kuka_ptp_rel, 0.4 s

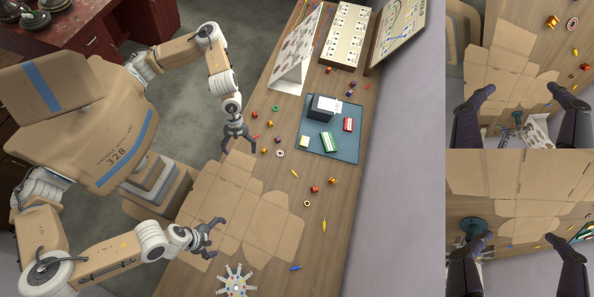R joints 116 26 -118 90 -46 6 66, 548 -151 953, 40 29 -87, -11 96 27, 92, tips 0 -56 147, 0 53 147. L joints 117 29 -104 93 -68 14 -1, 489 174 984, 25 -23 -94, 91 38 15, 91, tips 0 57 146, 0 -51 147. Torso joints 448. Base. Camera 605 -187 1785, -20 39 -90, 91 41 -3

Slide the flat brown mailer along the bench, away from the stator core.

R: PTP_REL {A1 -0.16, A2 0.08, A3 0.04, A4 -0.07, A5 0.23, A6 0.02, A7 -0.08}
R: GRIP(88.7)
R: SET_thumb({thumb_x 0.0, thumb_y 1.5, thumb_z -0.9})
R: SET_index({index_x 0.0, index_y 6.4, index_z 0.2})
L: PTP_REL {A1 -6.25, A2 -2.69, A3 5.99, A4 -6.70, A5 1.30, A6 -6.24, A7 28.47}
L: GRIP(88.8)
L: SET_thumb({thumb_x 0.0, thumb_y 0.1, thumb_z -0.8})
L: SET_index({index_x 0.0, index_y -13.1, index_z 0.5})
